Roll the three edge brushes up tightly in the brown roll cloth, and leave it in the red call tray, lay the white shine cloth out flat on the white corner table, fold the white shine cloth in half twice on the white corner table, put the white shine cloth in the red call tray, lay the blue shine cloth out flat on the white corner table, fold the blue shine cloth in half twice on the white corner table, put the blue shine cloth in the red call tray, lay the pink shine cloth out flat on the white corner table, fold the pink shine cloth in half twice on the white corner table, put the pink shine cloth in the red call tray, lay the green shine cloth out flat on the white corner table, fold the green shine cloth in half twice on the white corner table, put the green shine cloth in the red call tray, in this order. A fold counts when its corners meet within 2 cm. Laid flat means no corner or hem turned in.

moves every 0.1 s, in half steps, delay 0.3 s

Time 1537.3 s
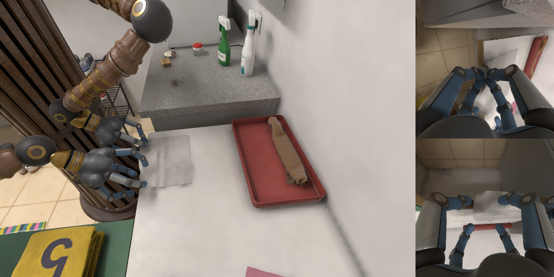C547 R434639335563577513544451575089t500446679i554500679m500555678r445500679e319561254 L428644376570571507543451576008t500515676i512498674m500487675r488503675e463537394

R511488515496502520500t500486500i513500500m500513500r487500500
R520492520496500520500t500488500i513500500m500512500r488500500
R530494526494500523500
R539494531494500525500i504500500
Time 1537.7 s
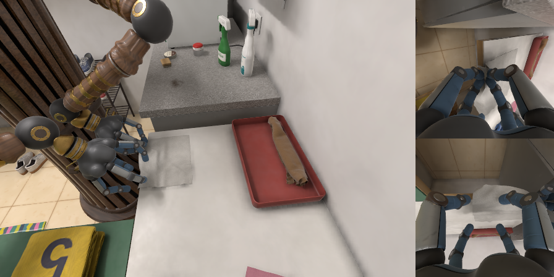C547 R434635336550586511551461576100t500440679i559500679m500559679r441500679e337556250 L428644376570571507543451576008t500515676i512498674m500487675r488503675e463538394

R543494537494500525500
R547494540494502525500 L498498502498500500500
R549496540494502525500 L498498502
R551496540496500522500
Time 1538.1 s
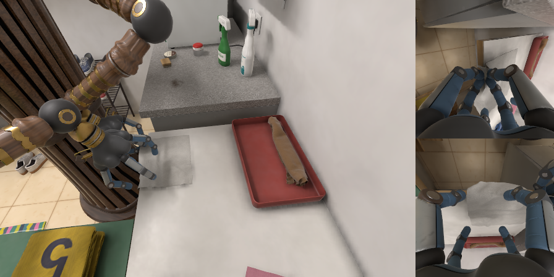C547 R441634341534594507557473577119t500431679i569500679m500569679r431500679e365554251 L428644376570571507543451576008t500515676i512498674m500487675r488503675e462538394

R549496540496500520500
R547496538496500520500
R543496535495500518500
R539496531497500514500
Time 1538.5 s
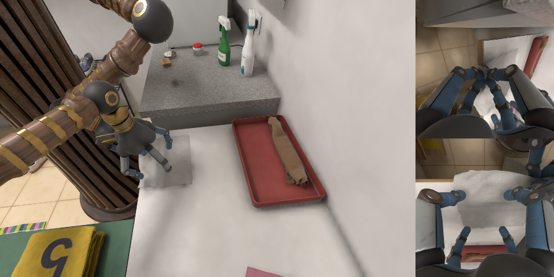C547 R452633350517599503562487578119t500430679i569500679m500569679r431500679e391553260 L428644376570571506543451576008t500515676i512498674m500487675r488503675e463538394

R530498526497500510500
R522498518499500508500
R513498513
R505506508500500502500
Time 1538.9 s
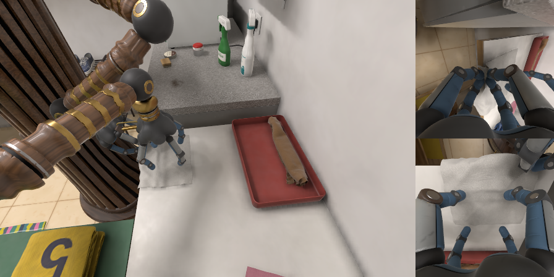C547 R460633357503600501563498578119t500430679i569500679m500569679r431500679e406552269 L428644376570571506543451576008t500515676i512498674m500487675r488503675e462538394

R500516502e504502504
R500526502
R500530502
R498528502
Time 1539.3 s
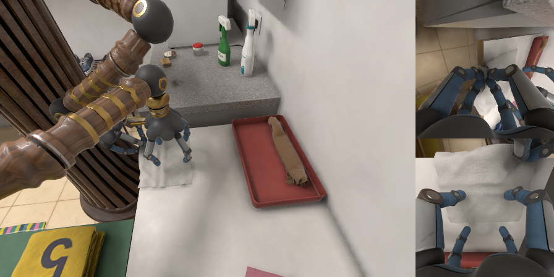C547 R463634359499600500563500578119t500430679i569500679m500569679r431500679e409552271 L428644376570571506543451576008t500515676i512498674m500487675r488503675e462538394

R498524500
R498516502
R498508502
R498506502
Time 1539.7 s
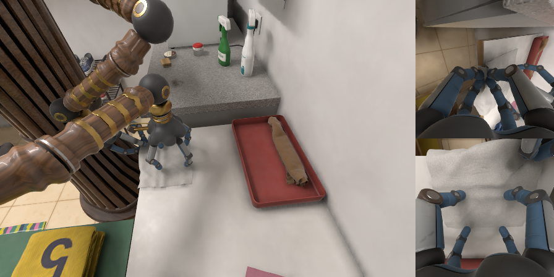C547 R463640358499600500563500578119t500430679i569500679m500569679r431500679e408555272 L428644376570571506543451576008t500515676i512498674m500487675r488503675e462538394

R498506502
hold
R498504502
hold
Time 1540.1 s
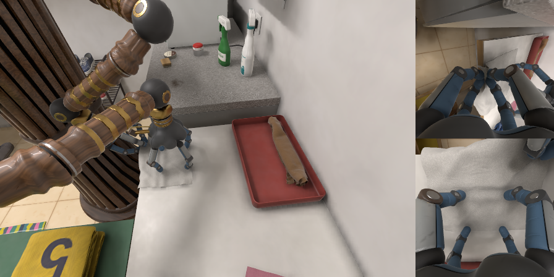C547 R463643358500600500563500578119t500430679i569500679m500569678r431500679e408556272 L428644376570571506543451576008t500515676i512498674m500487675r488503675e462538394

hold
Rm500501500r499499500
Rm500501501
hold
Rr499500501
Rm499502501
Lt500501500i501502500m500500499r499497500
Lt500509502i511502503m500491502r489497503
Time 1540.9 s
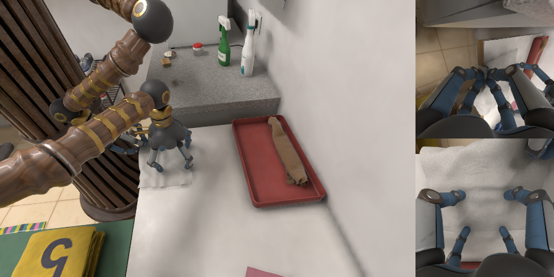C547 R463643358500600500563499578119t500430679i569500679m500569679r430500678e408557272 L428644376570571506543451576008t500515676i512498674m500487675r488503675e463538394

Lt500514503i517502504m500484503r483498504
Ri501501501m500502500 Li516501504m500485504r484499504
Lt500507501
Li504500501m500496501
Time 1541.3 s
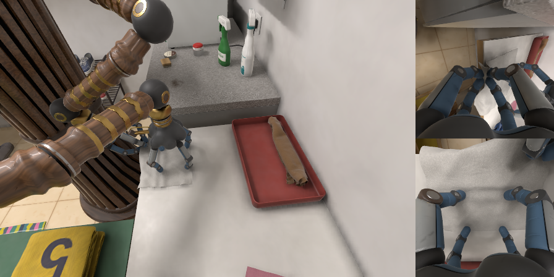C547 R463643358501600500563499578119t500430679i569500679m500569679r430500679e407557272 L428644376570571506543451576024t500523678i520500677m500480676r480500677e463538394

Lr499500500
hold
Ri501500500
hold
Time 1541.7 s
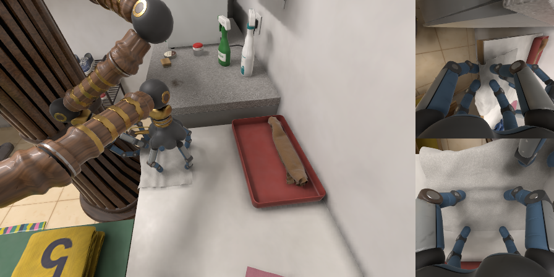C547 R463643358500600500563500578120t500430679i569500679m500570679r430500679e408556272 L428644376570571506543451576040t500530679i529500679m500470679r470500679e463538394

hold
Rm500500499
L496500500
L492500501
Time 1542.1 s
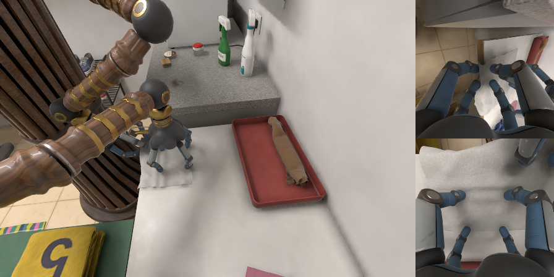C547 R463643358500600500563500578120t500430679i570500679m500570679r431500679e408556272 L428644376570571506543451576040t500530679i529500679m500470679r471500679e463538394

L486500499
Rm500500501 L482500497
R498504502i502501500 L482500495
Rr498499500 L482500495
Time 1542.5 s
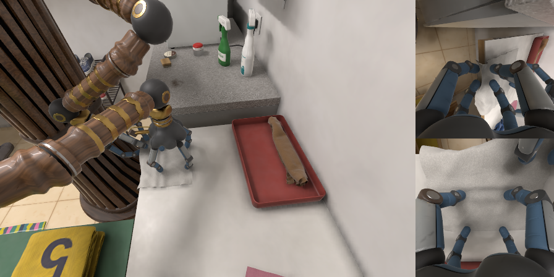C547 R463643358500600500563500578120t500430679i570500679m500570678r431500679e408556272 L426644375570571506543451576040t500530679i529500679m500470679r471500679e462538393

R500504502 L486500497
R502504500i501500500 L490500499
R504504498 L494502498
R508504497m499500500 L498502498
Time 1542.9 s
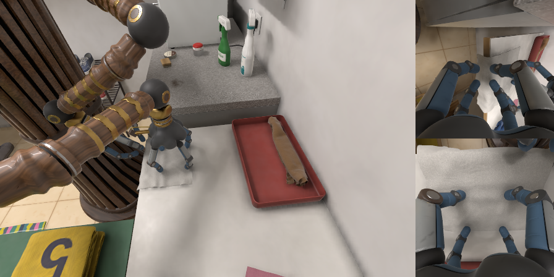C547 R463643358500600500563500578120t500430679i571500679m500570679r430500679e408556272 L423644374570571506543451576040t500530679i529500679m500470679r471500679e459540391

R510504495i499500500r498501501
R511504493 L500500500
R513504491m499500500 L500500498
R513504493i498500500 L500502498
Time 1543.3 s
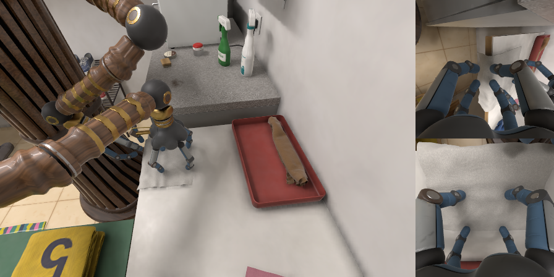C547 R465643358500600500563500578120t500430679i571500679m500570679r431499679e408556272 L422645373570571506543451576040t500530679i529500679m500470679r471500679e458541391

R513504493
R513504493 L500502500
R513504493i498499500
R513504493r497501500 L498500500
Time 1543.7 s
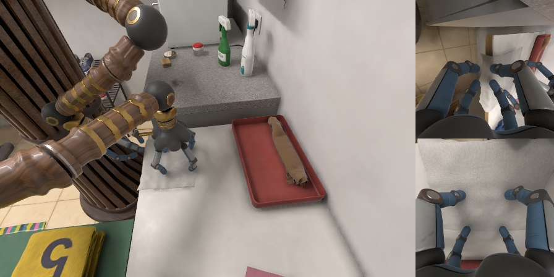C547 R468643356500600500563500578119t500430679i571500679m500569679r431500679e408556272 L422645373570571506543451576040t500530679i529500679m500470679r471500679e458541391

R512504495e506494504 L498500498
R508504497i498500500r496501500
R506504498 L500502500
Rr497500501
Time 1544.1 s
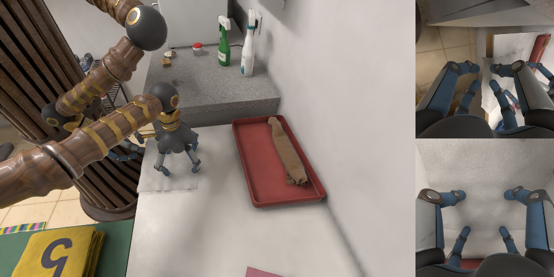C547 R471643354500600500563500578119t500430679i570499679m500569679r430500679e409555272 L422646372570571506543451576040t500530679i529500679m500470679r471500679e458541390

Rm499501500r498500501
R500502500
hold
hold
hold
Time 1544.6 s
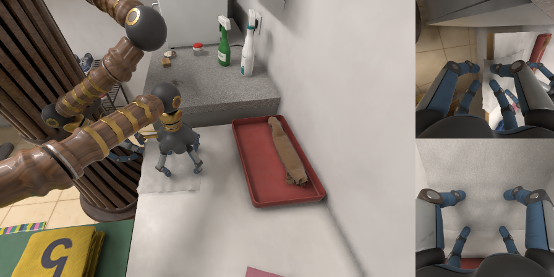C547 R471643353500600500563500578119t500430679i569500679m500570679r430500679e409554272 L422646372570571506543451576040t500530679i529500679m500470679r471500679e458541390

Ri500501500
Rr499500500
hold
Lt500502500i502500500m500498500r498500500
R500504502r499499501 L500500502t500503500i503500500m500497500r497500500
R502504502i500500501 L500502502502500498500
R506504504498498500500 L500502502502500494500
R508504503 L502502502502500494500
R508504501500498502500 L502502502502500494500
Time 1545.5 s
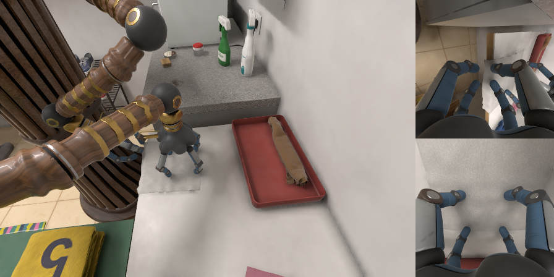C547 R472643353500600500563500578120t500430679i570500679m500570679r430500679e409554272 L422646372570571507543451576045t500532679i532500679m500468679r468500679e458541390

R508504501500498500500 L504502504501500492500e487502489
R506504502500498500500i499501500m500500501 L504504504501500492500e483496483
R504504502m501500501r499502500 L502502502499500492500e480488480
Rm501500500 L502502502499500492500e478484478
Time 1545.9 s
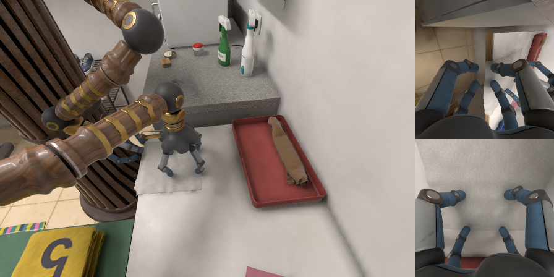C547 R474643354500600500561500579120t500430679i570500679m499570679r430499679e410554273 L423647372574567507540447575046t500533679i532500679m500467679r468500679e455543388

L504502504502500494500e480486481
L504500504502500496500e489494491
Rr499502500 L504500502e498496498
Ri499500499 L506500502
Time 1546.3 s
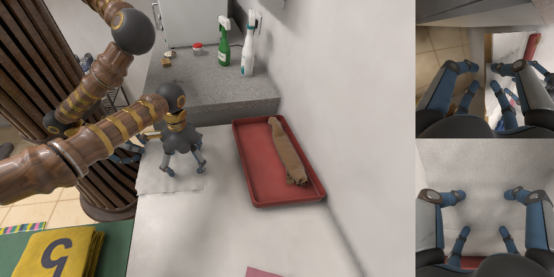C547 R474643353500600500561500579119t500430679i570500679m500570679r430499679e411554274 L424648372578563508537445575046t500533679i532500679m500467679r468500679e450540383

L508500503
Rm499500500 L510500503
Rm499501500 L510498503
L510498503
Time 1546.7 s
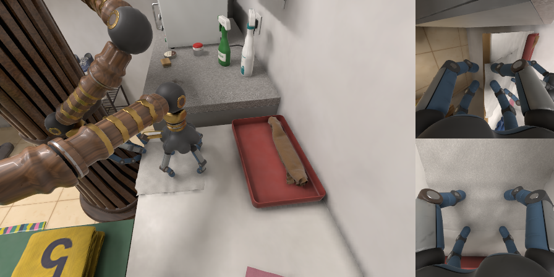C547 R474643353500600500561500579119t500430679i569500679m501569679r430500679e411554274 L426648372578562508537444575046t500533679i532500679m500467679r468500679e450540383

L510500503500500498500
Ri501500501 L510500503
L508498503
Rr500501500 L506498504
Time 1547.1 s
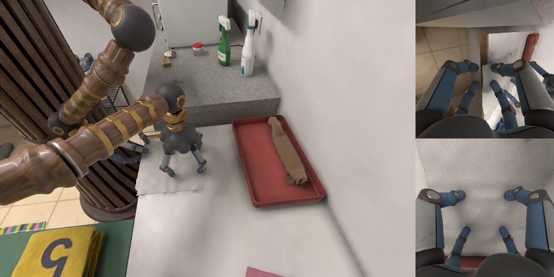C547 R474643354501600500561500579119t500430679i569500678m500570679r430500679e411554274 L429648373578562508536444575046t500533679i532500679m500467679r468500679e452539384

L504500504
L502500504
Rm499501501
L500498502
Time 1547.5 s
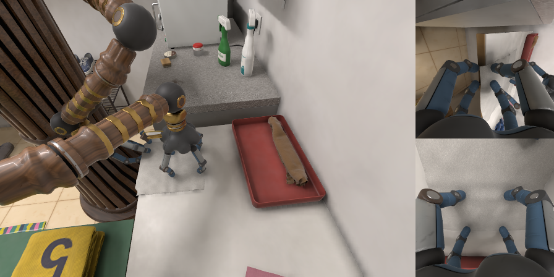C547 R474643353500600500561500579120t500430679i569500679m500570679r430500679e411554274 L430648373578562508536444575046t500533679i532500679m500467679r468500679e453538385

Li501500500
Ri501499500r500500501
hold
Rm500501500 Lt500499500i499500500m500502500r502500500
Lt500498500i496500499m500504499r504500499
L498496502t500491496i487500494m500514494r514500494
L498494502t500485493i477500489m500523489r522500489
L498494502t500484492i477500488m500523488r522500488
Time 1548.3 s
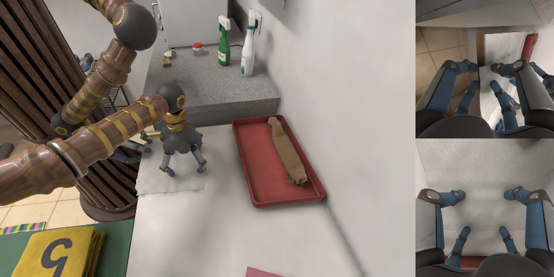C547 R474643354501600500561500579120t500430679i570500679m500570679r430500679e411554273 L430648373578562508536444575044t500532679i532500679m500468679r469500679e453538385

L498494504t500488494i483500491m499517490r516500491
L498494504t500497500i496500500m499505499r505499499
L496494502m499503500
L494494502t500505504i506500505m499496504r496498504
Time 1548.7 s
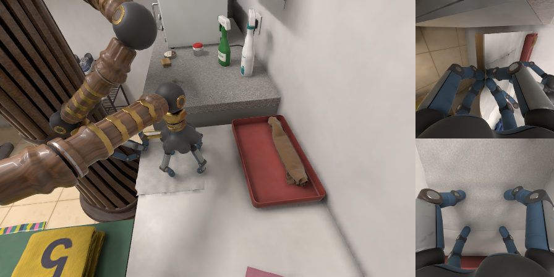C547 R474643354500600500561500579120t500430679i570500679m500570679r430500679e411554274 L430646373578562508536444575008t500515671i511500669m501488670r488502669e453538385

Lt500506504i507500505m499494504r494498504
Lt500506504i508500505m499493505r493499505
Rr500500499 Lt500506504i510500506m500489506r489500506
Li508500504m500492504
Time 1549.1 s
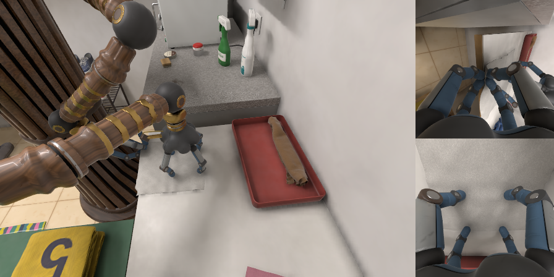C547 R474643354500600500561500579120t500430679i570500679m500570679r430500679e411554274 L429645373578561508536444575015t500519675i515500673m500485673r485500673e453537385

L498498502
R496504502i501500500
R494504502r500500501
R492502501 L500498504
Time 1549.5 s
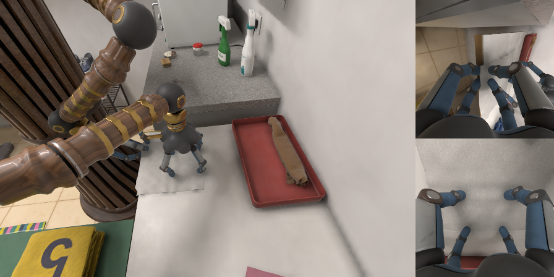C547 R474643354500600500561500579120t500430679i570500679m500570679r430500678e411554273 L429645373578561508536444575030t500525679i525500679m500475679r475500679e453537385

R490502501m501500500
R490504501 L502498502
R490504501r502499501
R490504501
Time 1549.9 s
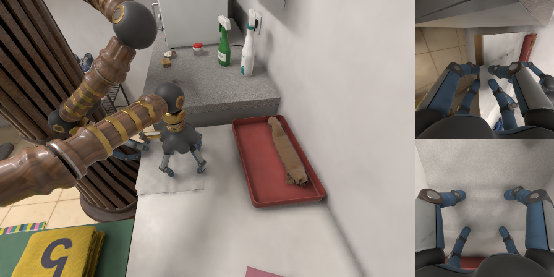C547 R473643353501600500561499579120t500430679i570500679m499571679r429501679e410554273 L429645373578561508536444575031t500525679i525500679m500475679r475500679e453537385

R492504501r502499500
hold
Ri500500501m501499500r502498500
Rr502499500
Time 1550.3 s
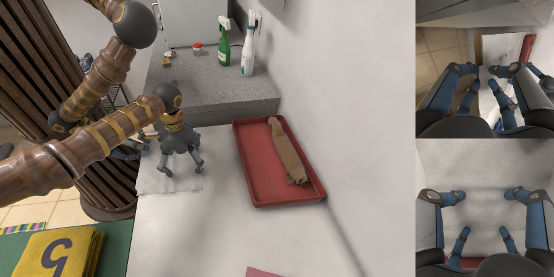C547 R472643353501600500561500579120t500430679i570500679m500570679r429501679e409554272 L430645373578562508536444575031t500525679i526500679m500475679r475500679e453537385

Rr502499500
Ri501499500r502499500
hold
Rm500499500 Lt500498500i498500500m500501500r502500500
L500498504t500498499i496500499m500503499r503500499
L500498506t500494497i490500496m500509496r509500496
Rm499499500 L498498506t500489494i482501491m500517491r517500491
Rr501499500 L498496506t500486493i478501488m500521489r520500489
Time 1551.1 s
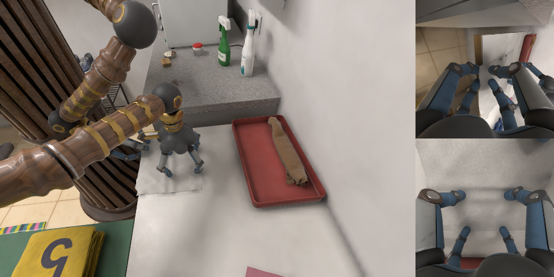C547 R472643353500600500561500579120t500430679i570500679m501570679r431500679e409554272 L429645373578562508536444575029t500524679i525499679m500475679r476500679e453537385

L498496506t500488494i482501489m500517490r517500490
L496498506t500491496i487501492m499514492r514499492
Ri501498501r500500501 L494498506t500496498i493501496m498507496r507498496e498494496
L494496506t500495498i492501496m498508496r508498496
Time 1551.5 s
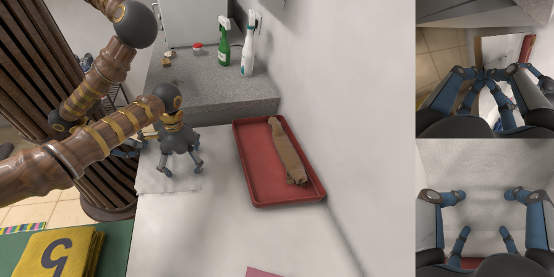C547 R472643353500600500561500579120t500430679i570500679m500570679r431499679e409554272 L429645374578562508536444575005t500513673i511499672m502489672r489502672e453537385

L494498504i490501495m499510495r509498495
Ri501499500 L494500504t500494496
L496500504t500493496i489501494m499512494r511498494
Rm500501500 L498500504t500492496i488501493m499512493r511497493
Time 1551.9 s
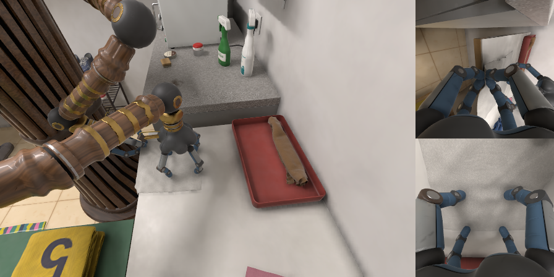C547 R472643353500600500561500579119t500430679i570500679m500569679r431500679e409554272 L428644375578561508536444575006t500513674i512499673m501488673r490502673e453537385

L498500504r512497493
Lt500491495i487501492m499513492r513497492
Ri500499500 Lt500491494i486501491m499514491
Rr499501500 Lt500490494i485501491m499515491r514497491
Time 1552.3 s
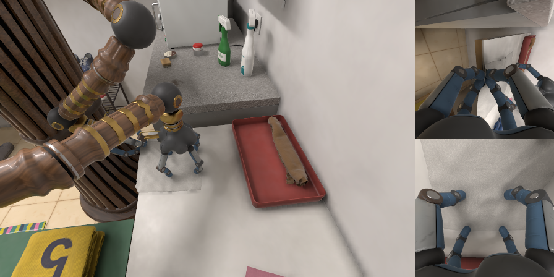C547 R472643353500600500561500579120t500430679i570500679m500570679r431500679e409554272 L428645376578561508536444575004t500513675i511499673m501489673r490503673e452537385

Lr515498491
Li484501490m499516490
Lt500489494r516497490
Lt500488493i483501489m499517489
Li482501489r517498489
Lt500488492i482501488m499518488r518498488
hold
Ri500500501
R498502502t500502500i498500500m500498500r501500500
R498496502t500503500i496500500m500496500r504500500
R498486502t500501500i499500500m500499500r501500500
R498476502i499500500m500499500r501500500
R498472502t500502500i498500500m500498500r502500500
R494472496500500496500t500505500i495500500m500495500r505500500
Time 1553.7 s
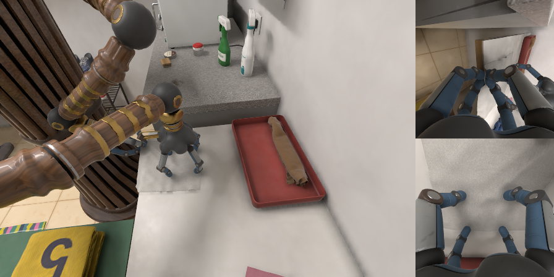C547 R472642353500600500561500579115t500432679i568500679m500568679r433500679e409554272 L428645376578562508536444575004t500513675i511499674m501489674r490502673e452537385

R485474487501500492500
R474476474503500486500t500505500i495500500m500495500r505500500e451484460
R465478465502500480500t500501500i498500500m500499500r501500500e430486449
R459484463502500478500t500507498i489500498m500490498r510500498
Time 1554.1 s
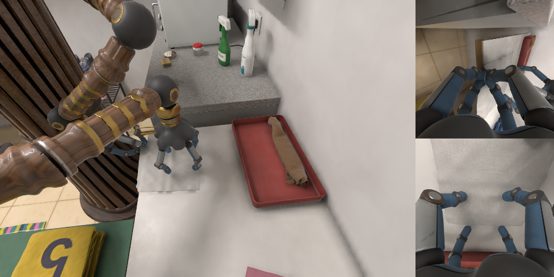C547 R470636352503600500561498579108t500436679i564500679m500564679r436500679e406552269 L428645376578562508536444575004t500513675i511499674m501489674r490502673e452537385

R457490465504500476500t500504500i496500500m500496500r504500500
R456494473504500476500t500508500i493500500m500492500r508500500
R454498480502500478500t500510501i491500501m500490501r510500501
R452502482502500478500t500511500i489500500m500489500r511500500
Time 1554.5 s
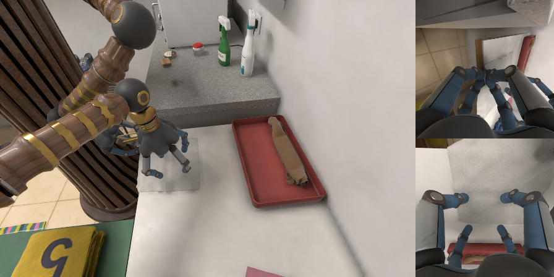C547 R463632343520598503559485579096t500442678i556500678m500557678r443500678e388550258 L428645376578561508536444575004t500513675i511499674m501489674r490502673e452537385

R450502482504500476500t500503500i497500500m500497500r503500500
R446502482504500476500t500507498i490500497m500490497r510500497
R443504485504500476500t500503500i497500500m500497500r503500500
R445506486504500474500t500504501i496500501m500497501r503500501
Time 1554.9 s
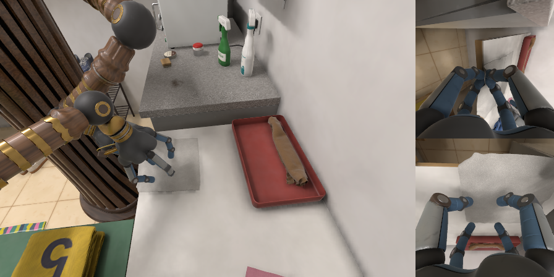C547 R453632339538593506555473579076t500452679i548500679m500548679r452500679e366555252 L428645376578562508536444575004t500513675i511499674m501489674r490502673e453537385

R447506486504500474500t500501500i498500500m500498500r502500500
R451506488504500476500t500510496i485500495m500485495r515500495
R453508492504502478500t500501500i500500501m500499500r501500500
R459510493502500480500t500498502i503500502m500503502
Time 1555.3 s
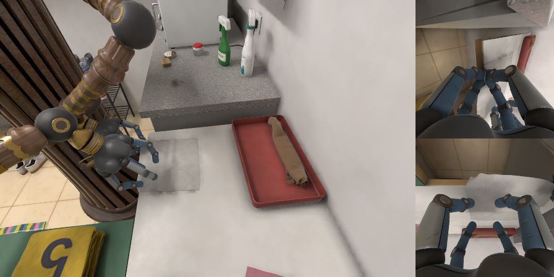C547 R442633335555583508549460578069t500456679i544500679m500544678r456500679e336561251 L428645376578561508536444575004t500513675i511499674m501489674r490502673e453537385

R467510495503500482500t500496502i504500502m500505503r495500503
R472512496503500484500t500503500i497500500m500498501r502500501e418502529
R474514500503500484500t500505500i496500500e432498526
R476520502503500486500t500502499i498500499m500498499r502500499e444498523
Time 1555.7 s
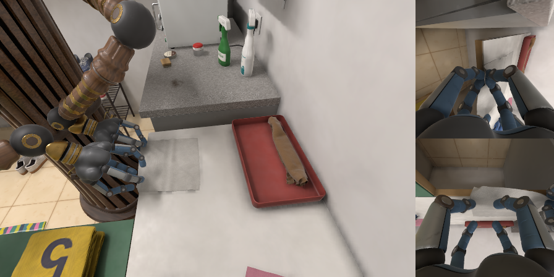C547 R434635333568573510542451576065t500457679i542500679m500542679r458500678e310564258 L428645376578561508536444575004t500513675i511499674m501489674r490502673e453537385

R478526504503500488500t500507498i490500497m500490497r510500497e446510530
R486522503501500490500t500501500i499500500m500499500r501500500e443526541
R492514503t500505499i493500498m500493498r507500498e446536548
R498506502t500498502i504500502m500503502r497500502e467526533
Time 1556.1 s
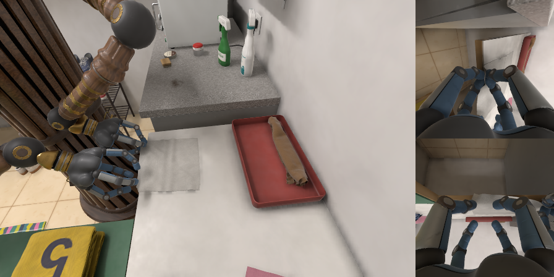C547 R429639333575565511536445575056t500462678i537500678m500538678r463500678e296566264 L428645376578562508536444575004t500513675i511499674m501489674r490502673e453537385

R500502500502500500500t500498501
Rm500504502r496500502
hold
hold
